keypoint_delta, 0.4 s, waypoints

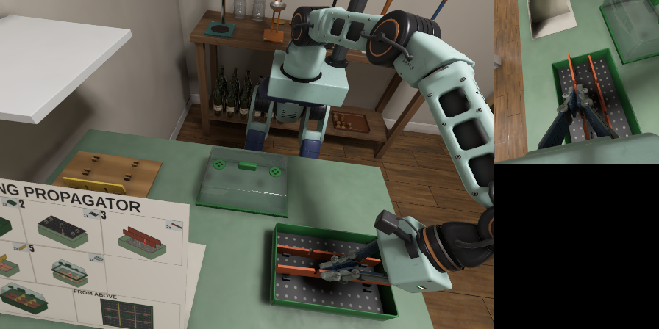R 204 484 144, -52 85 7, 12 -1 99, 4. Base. Camera 584, 5 76 65, 100 -7 0

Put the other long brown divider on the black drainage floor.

R504518500496496504494496496 B500500500
